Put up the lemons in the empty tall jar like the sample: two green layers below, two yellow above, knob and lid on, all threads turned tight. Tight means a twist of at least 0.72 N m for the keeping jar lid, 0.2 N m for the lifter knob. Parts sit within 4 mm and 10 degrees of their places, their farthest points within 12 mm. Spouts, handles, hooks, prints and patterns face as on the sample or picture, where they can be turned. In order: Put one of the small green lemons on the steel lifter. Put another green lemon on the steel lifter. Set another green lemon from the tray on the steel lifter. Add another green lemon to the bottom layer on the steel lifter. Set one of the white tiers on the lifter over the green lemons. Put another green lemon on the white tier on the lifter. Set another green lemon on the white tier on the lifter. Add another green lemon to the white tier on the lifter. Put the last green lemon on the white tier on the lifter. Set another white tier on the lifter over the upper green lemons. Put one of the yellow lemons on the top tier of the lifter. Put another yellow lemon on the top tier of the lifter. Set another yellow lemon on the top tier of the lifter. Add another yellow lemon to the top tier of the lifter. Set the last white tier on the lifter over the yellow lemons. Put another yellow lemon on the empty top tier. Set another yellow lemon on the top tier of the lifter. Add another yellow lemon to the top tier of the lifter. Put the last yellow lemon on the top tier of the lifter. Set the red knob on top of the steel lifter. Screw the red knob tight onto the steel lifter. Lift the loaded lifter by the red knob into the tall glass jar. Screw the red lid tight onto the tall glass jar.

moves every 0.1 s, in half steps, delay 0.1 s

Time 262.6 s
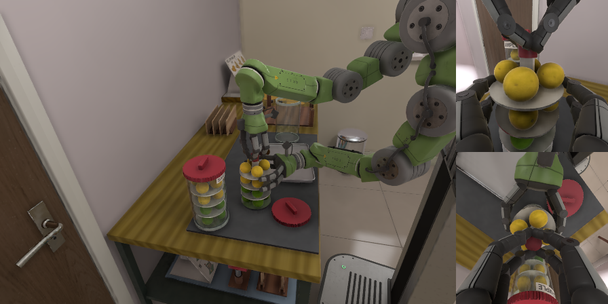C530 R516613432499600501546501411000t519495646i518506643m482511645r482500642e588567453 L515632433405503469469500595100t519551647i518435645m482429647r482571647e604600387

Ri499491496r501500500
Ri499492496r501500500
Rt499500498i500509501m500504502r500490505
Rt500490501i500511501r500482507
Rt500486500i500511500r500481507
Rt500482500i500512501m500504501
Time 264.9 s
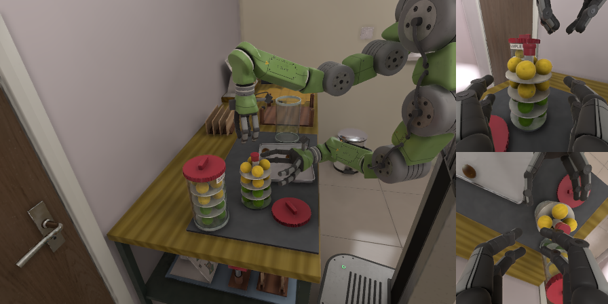C530 R510604449498600499526500403028t519477647i518521646m482522647r482480646e584564462 L533630439405503469469500595118t519563648i518429645m482426646r482574646e604599388

R502508567500516497500 L543492486506494499500i500501501m500503500r500497500
R505508566500514497500 L540496458507490501500t500502500m500503500r500497500
R506508568500514497500 L529504425513486500500
R506508565500514497500 L515514398520482501500
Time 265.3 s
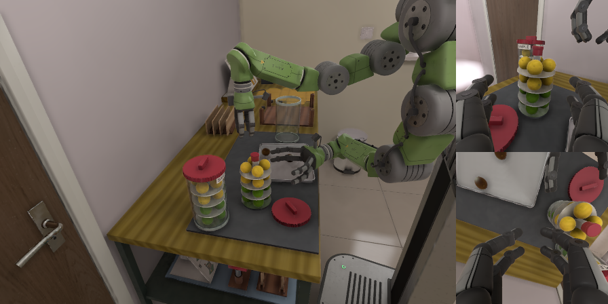C530 R510606464499600498513498401028t519478646i518522646m482522647r482479647e584565469 L542629435406505466466497594124t519570646i518429646m482429647r482571647e605599385

R506508565501512498500 L499518385527478499500
R505508566501510498500 L483518387533476498500
R504508573501510498500 L468514395537476497500
R502508582503512500500 L457508407539476494500
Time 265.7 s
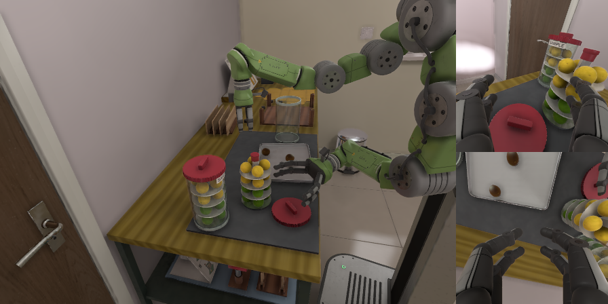C530 R511608478501600498504498400028t519478646i518522646m482522647r482478647e584565476 L542633412412514454452479585125t519571647i518429647m482430647r482570647e607597369

R502512595503512500500 L453500425540478492500
R499512601503512503500 L451496441539480491500
R499510582503510503500 L447492454536482491500
R498506556503506503500 L443488463536484491500
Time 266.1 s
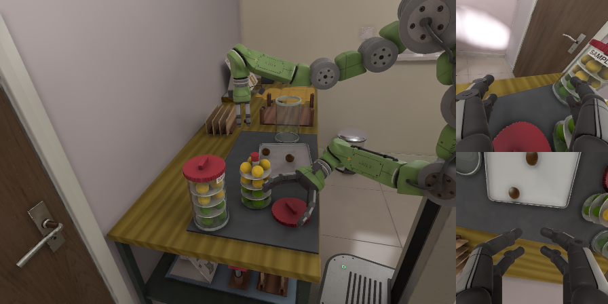C530 R510610498501600499495499400028t519478646i518522646m482522647r482478647e584564485 L532635394422535447437460567125t519571647i518429647m482430647r482570647e618594362

R498502527 L437484466539484488500
R502500507 L430478468540484486500
L421474470540486484500
L408468473544486482500
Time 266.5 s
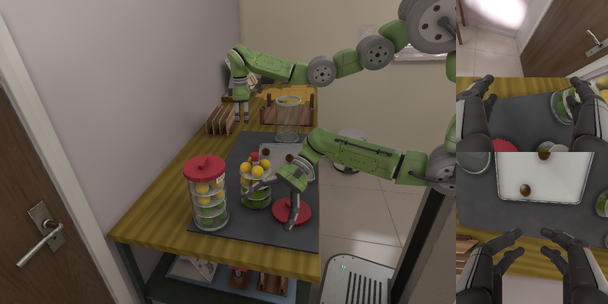C530 R509612506500600500492500400028t519478646i518522646m482522647r482478647e583564489 L519633386434556451425451545125t519571647i518429647m482430647r482570647e623595373

L397462474546486479500
L391460472545490477500
L391460469544494479500
L402462468539498481500
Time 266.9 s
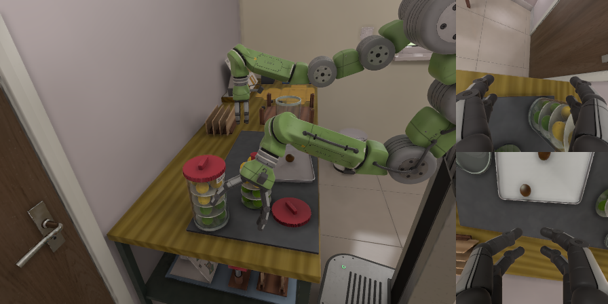C530 R510611506500600500492500400028t519478646i518522646m482522647r482478647e583564489 L497626381449580468414454520125t519571647i518429647m482430647r482570647e602595386

L428470471527500486500
L455480476516500493500
L482490487508500496500
R506496502 L500494497503500500500
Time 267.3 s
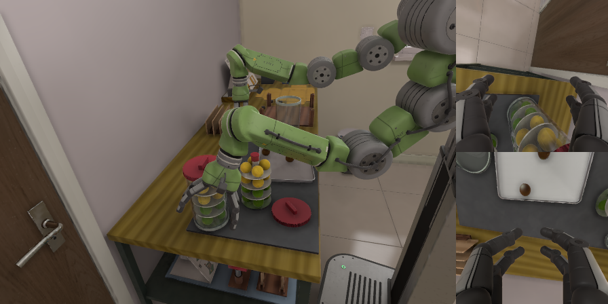C530 R509612506500600500492501400028t519478646i518522646m482522647r482478647e584564488 L480621375459590486409461510125t519571647i518429647m482430647r482570647e579589385

hold
hold
L502500501
B495504498
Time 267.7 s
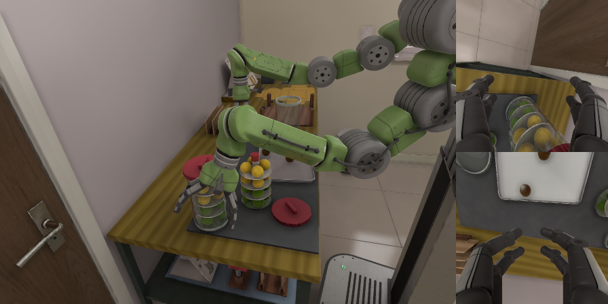C530 R510611506500600500492500400028t519478646i518522646m482522647r482478647e583564489 L479620375460591488409461509125t519571647i518429647m482430647r482570647e578589385

B485511494
B475519489
B466526486
B458531484
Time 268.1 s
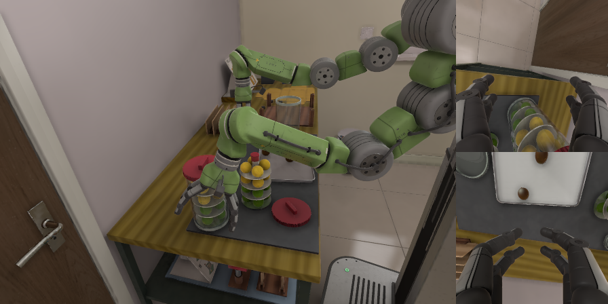C530 R513612504501600500490500400028t519478646i518522646m482522647r482478647e588564483 L481621373460591488409461511125t519571647i518429647m482430647r482570647e580589379

B453535482
B451538480
B451538480
B453536481
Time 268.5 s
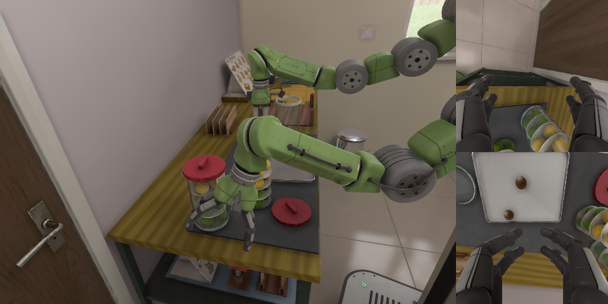C530 R530611485500600501485501401028t519478646i518522646m482522647r482478647e602564463 L490620357459591491410460516125t519571647i518429647m482430647r482570647e588589360

B458532483
B464528485
B471522488
B480515492
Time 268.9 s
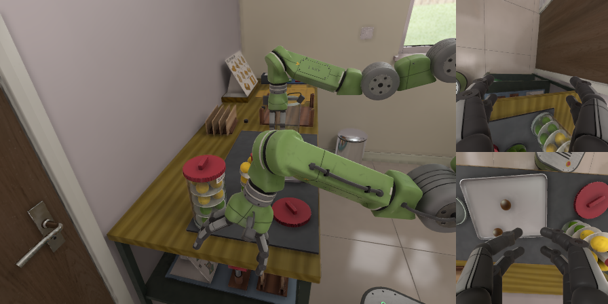C530 R542611470500600501480501402028t519478646i518522646m482522647r482478647e613564444 L496621343458591493410461521125t519571647i518429647m482430647r482570647e595589342

B490507496
hold
hold
hold
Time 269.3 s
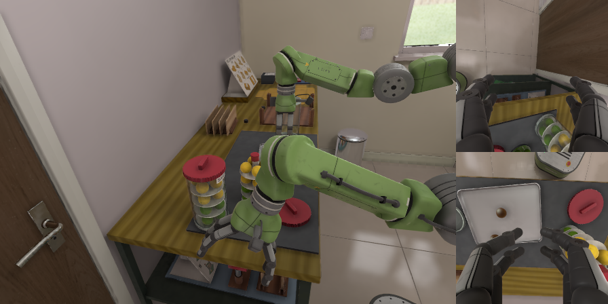C530 R546611465500600501478501402028t519478646i518522646m482522647r482478647e617564438 L498620339458591494411460522125t519571647i518429647m482430647r482570647e596589336

hold
hold
hold
hold
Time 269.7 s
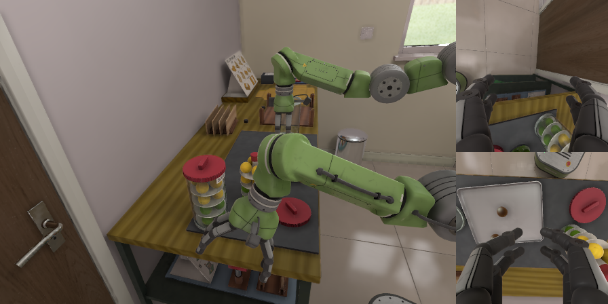C530 R546612466500600500478500402028t519478646i518522646m482522647r482478647e617564438 L497621341458591493411461522125t519571647i518429647m482430647r482570647e597589336

hold
hold
R491498490502486504500
R479492469506470508500
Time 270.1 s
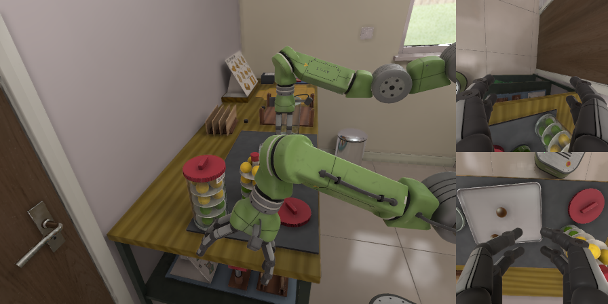C530 R546611466500600501478501402028t519478646i518522646m482522647r482478647e617564438 L498621340458591493411461522125t519571647i518429647m482430647r482570647e596589336

R467484449511452512500
R454480436516438516500
R448478431520432517500
R447476430521430515500
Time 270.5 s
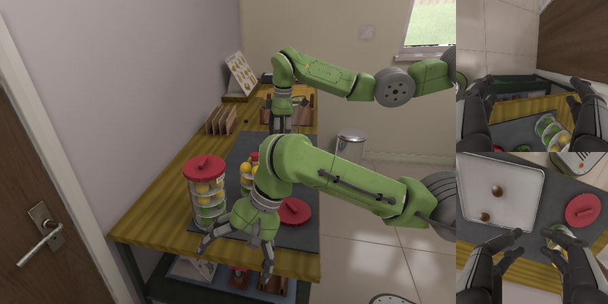C530 R538609456491599507512508401028t519478646i518522646m482522647r482478647e616565432 L498621340458591493411461522125t519571647i518429647m482430647r482570647e597589336

R445474431524430512500
R447476435527434512500
R452480436528438510500
R458484441526444509500
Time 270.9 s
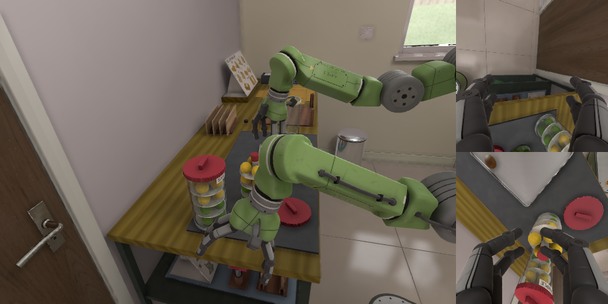C530 R525604441476596516558528423028t519478646i518522646m482522647r482478647e614565422 L498621340458591493411461522125t519571647i518429647m482430647r482570647e596589336

R471498460519460505500
R487512478513476503500
R498512493
R503504500
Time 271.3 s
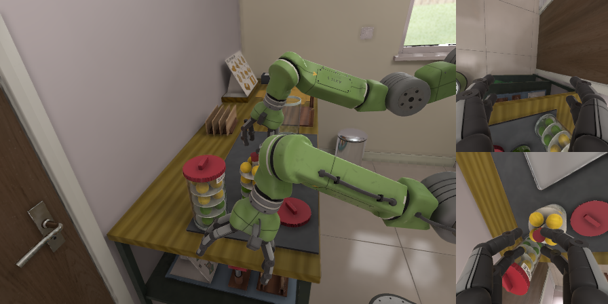C530 R517603432466592522577540451028t519478646i518522646m482522647r482478647e613565416 L498621340458591493411461522125t519571647i518429647m482430647r482570647e597589336

R503498503499500502500
R504498501
R504500498
R504508498
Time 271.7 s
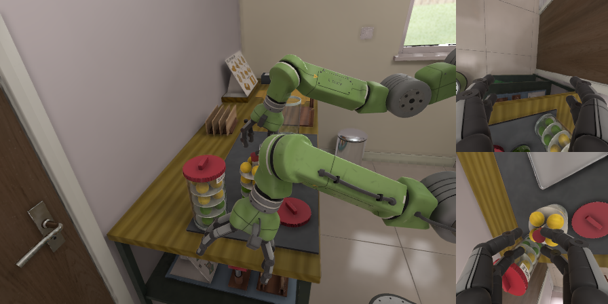C530 R517604432465591521578541452028t519478646i518522646m482522647r482478647e614566416 L498621340458591493411461522125t519571647i518429647m482430647r482570647e597589336

R504518498
R503526500
R503528500
R504524501
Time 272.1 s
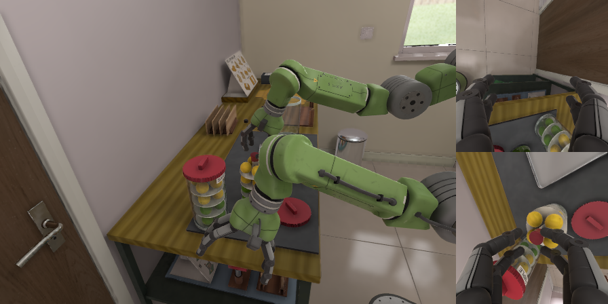C530 R517608432466591521578541452028t519478646i518522646m482522647r482478647e614567415 L498621340458591493411461522125t519571647i518429647m482430647r482570647e597589336

R506520499
R504510498
hold
R504498501
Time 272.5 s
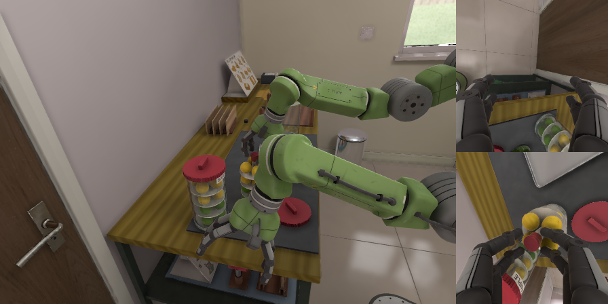C530 R517613431466591521578541452028t519478646i518522646m482522647r482478647e615568415 L498621340458591493411461522125t519571647i518429647m482430647r482570647e597589336

hold
Rt500509500i500491500m500491499r500509500
Rt500520498i500484496m500483495r500516496
Ri500484496m500483495r500516495
Ri500484494m500484494r500516494
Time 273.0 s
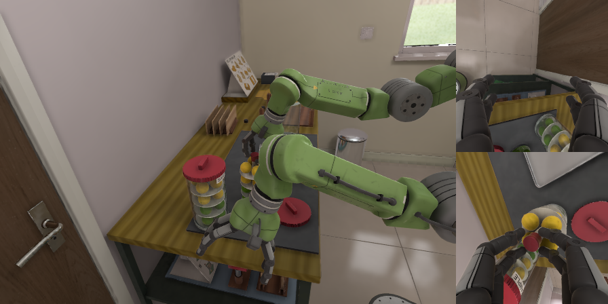C530 R517613431465591521578541452014t519486646i518515646m482515646r482485646e615568415 L498621340458591493411461522125t519571647i518429647m482430647r482570647e596589336

Rt500508497i500487495m500484493r500518491
Rt499511495i500484493m500484492
Rt499514493i500484491m500485493
Rt499515492i500483490m500486493
Rt499507496r500515492
Rt500504498
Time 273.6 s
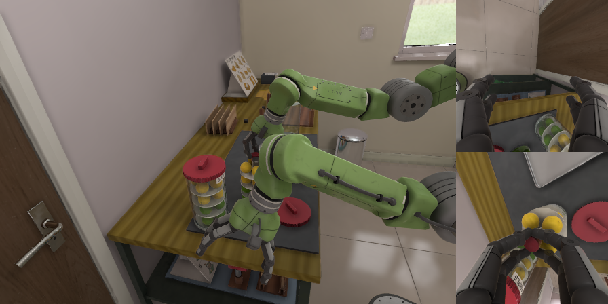C530 R517613431466591522578541452000t519495645i518506643m482509644r482490644e615568415 L498621340458591493411461522125t519571647i518429647m482430647r482570647e597589336

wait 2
Rt500504498i500491496
Ri500486494
Rt499505498i500485493
Rt499508496i500484491
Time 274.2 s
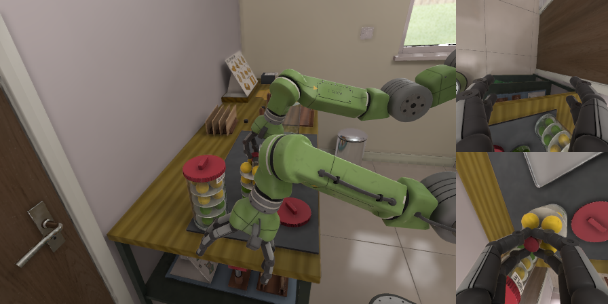C530 R517613431466591521578541452000t519493646i518506643m482508644r482490644e615568415 L498621340458591493411461522125t519571647i518429647m482430647r482570647e597589336

R502494501t498512494i500483490
Rt498516492
R503494500
hold
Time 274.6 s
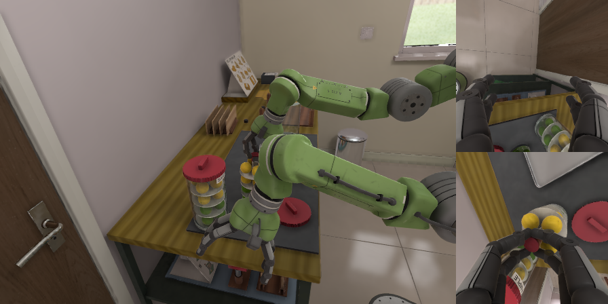C530 R517613432466591521578540452000t518495645i518506643m482509644r482490644e615568415 L498621340458591493411461522125t519571647i518429647m482430647r482570647e597589336

Rt500503499i500493497
hold
R504490501i500490495
R504484501t500506496i500484492
R503476500t500509494i500483490
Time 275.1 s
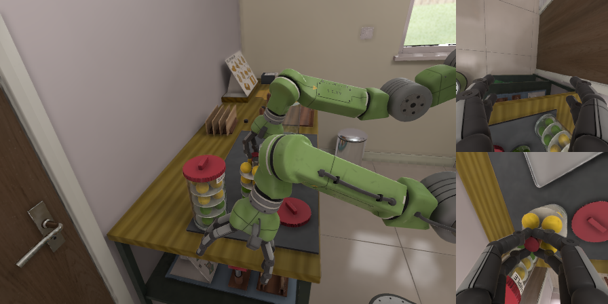C530 R517613431466591522578540452000t519494646i518507644m482509644r482490644e615568415 L497621340458591493411461522125t519571647i518429647m482430647r482570647e597589336

R504472498t499511492
R506472499
R507472498
R506476499
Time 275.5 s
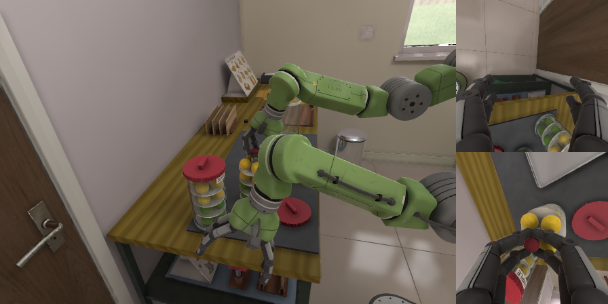C530 R516609432466591521578541452000t519494644i518506643m482509644r482490644e614567415 L497621340458591493411461522125t519571647i518429647m482430647r482570647e597589336

hold
hold
hold
hold
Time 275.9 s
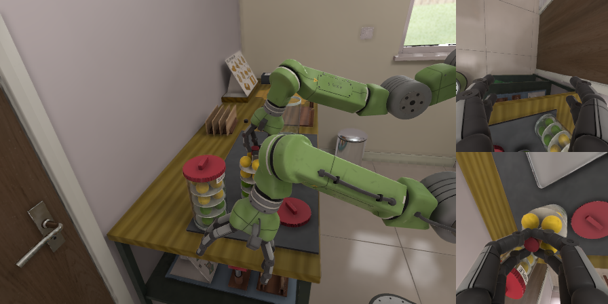C530 R517607431466591521578540452000t519494644i518506643m482509644r482490644e614567415 L497621340458591493411461522125t519571647i518429647m482430647r482570647e597589336

hold
R507494498
hold
hold
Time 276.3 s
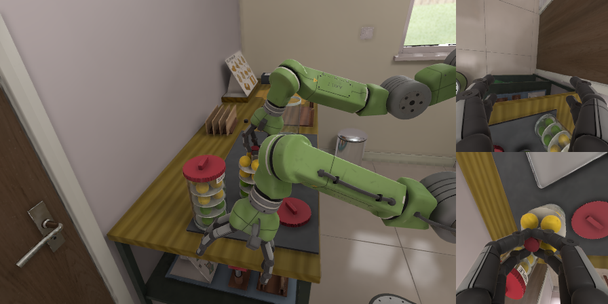C530 R517607431466591521578540452000t519494644i518506643m482509644r482490644e614567415 L497621340458591493411461522125t519571647i518429647m482430647r482570647e597589336

hold
hold
hold
hold
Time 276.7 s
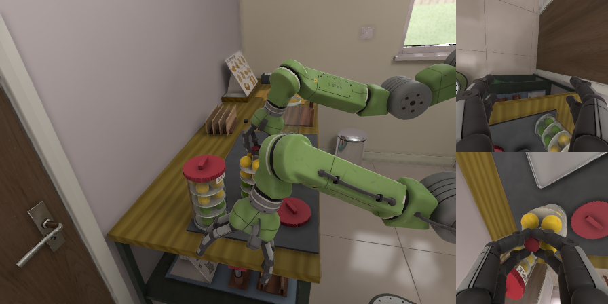C530 R517607431466591521578540452000t519494644i518506643m482509644r482490644e614567415 L497621340458591493411461522125t519571647i518429647m482430647r482570647e597589336

hold
hold
hold
hold
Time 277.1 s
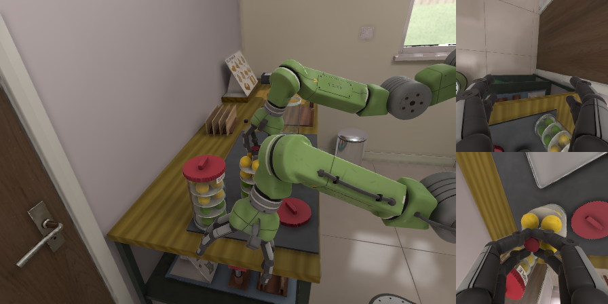C530 R517607431466591521578540452000t519494644i518506643m482509644r482490644e614567415 L497621340458591493411461522125t519571647i518429647m482430647r482570647e597589336

hold
hold
hold
hold
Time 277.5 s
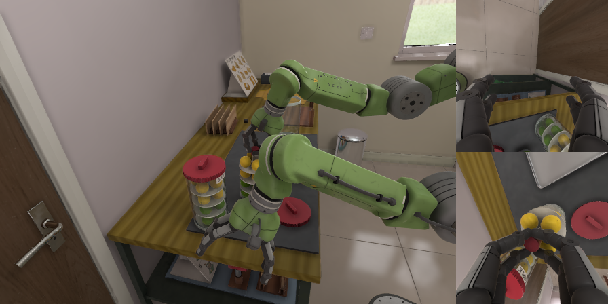C530 R517607431466591521578540452000t519494644i518506643m482509644r482490644e614567415 L497621340458591493411461522125t519571647i518429647m482430647r482570647e597589336

hold
hold
hold
hold
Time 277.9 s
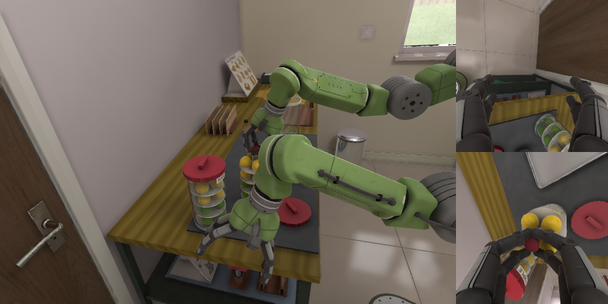C530 R517607431466591521578540452000t519494644i518506643m482509644r482490644e614567415 L497621340458591493411461522125t519571647i518429647m482430647r482570647e597589336

hold
R506492502
R510484519499502502500
R516476537
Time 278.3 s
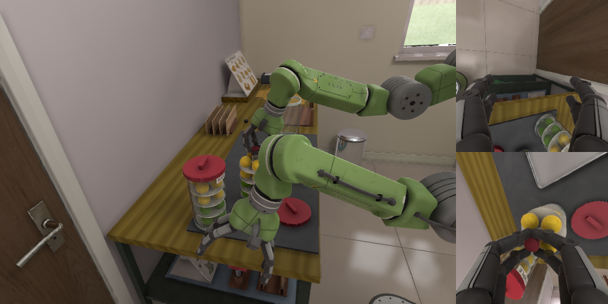C530 R517607432466591521578540452000t519494644i518506643m482509644r482490644e614567415 L497621340458591493411461522125t519571647i518429647m482430647r482570647e597589336

R522468552500504500500
R525464560498506499500
R524456562498508499500
R524456559498508499500
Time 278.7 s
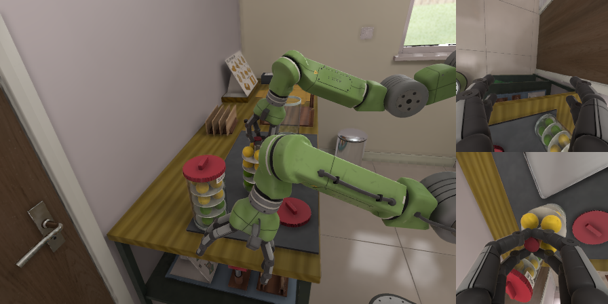C530 R520602442466592521576540449000t519494644i518506643m482509644r482490644e616567420 L497621340458591493411461522125t519571647i518429647m482430647r482570647e597589336

R522454558500506500500t500503500i500491497
R524452556500506500500i500486494
R525450555501508498500i500485493
R525448555500508500500i500484491
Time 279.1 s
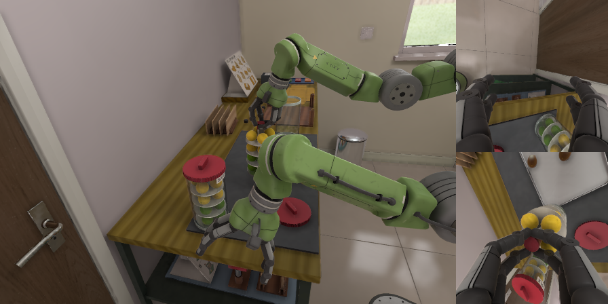C530 R524593455468592522574539445000t519493645i518506643m482509644r482490644e616564427 L497621340458591493411461522125t519571647i518429647m482430647r482570647e597589336

R525448555500506500500i500483490
R525448555500506500500
R525446552500508500500
R525446552500508500500
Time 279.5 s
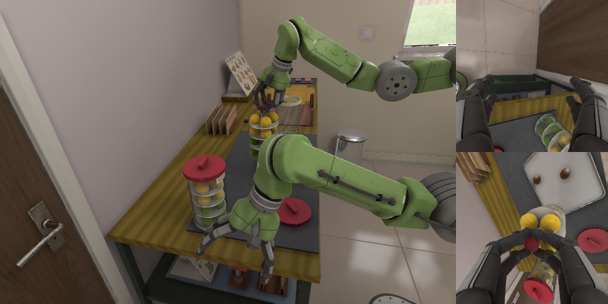C530 R529583467469592524571539441000t519492646i518505643m482509644r482490644e615559433 L497621340458591493411461522125t519571647i518429647m482430647r482570647e597589336

R523444550500508500500
R524444549500508500500
R527442549500508500500
R527442549500508500500
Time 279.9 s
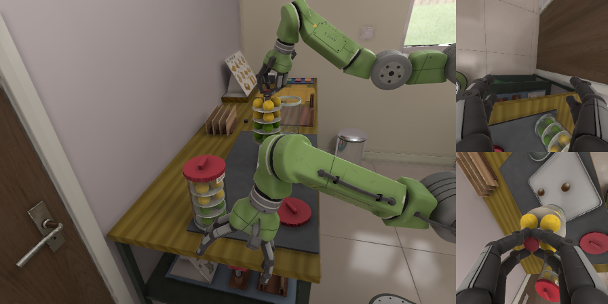C530 R533573479471592525567539437000t519492646i518505643m482508644r482490644e615553439 L497621340458591493411461522125t519571647i518429647m482430647r482570647e597589336

R526442547500508500500
R526444547500508500500
R526442547502506501500
R528442547502508501500
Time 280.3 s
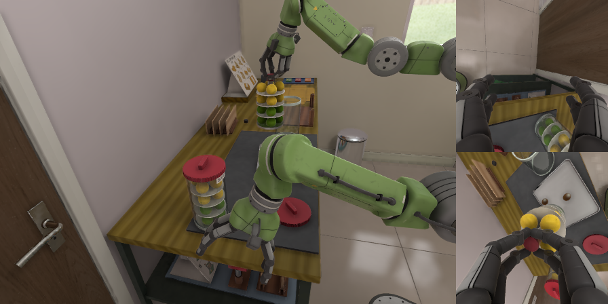C530 R538562490473592527563538433000t519492646i518504643m482508644r482490644e615545445 L497621340458591493411461522125t519571647i518429647m482430647r482570647e597589336

R527448543500508500500
R525452539500506500500
R523460532500506500500
R519464527
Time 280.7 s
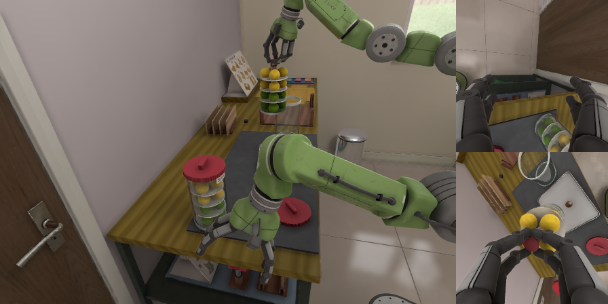C530 R543552500474592528560538429000t519492646i518504643m482508644r482490644e615536450 L498621340458591493411461522125t519571647i518429647m482430647r482570647e597589336

R518468525502504501500
R518468525502506501500
R521470525
R522468526500504500500
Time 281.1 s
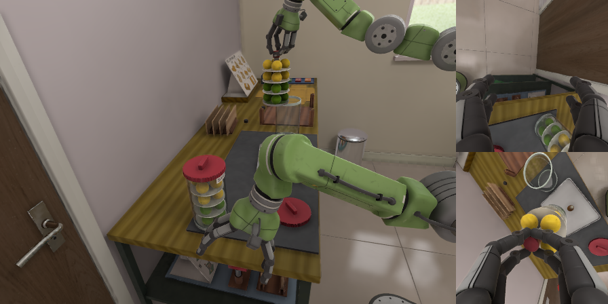C530 R546546506475592530557538427000t519492646i518504643m482508644r482490644e616531454 L498621340458591493411461522125t519571647i518429647m482430647r482570647e597589336

R521470528500504500500
R521472528502504501500
R521474528502506501500
R521476528
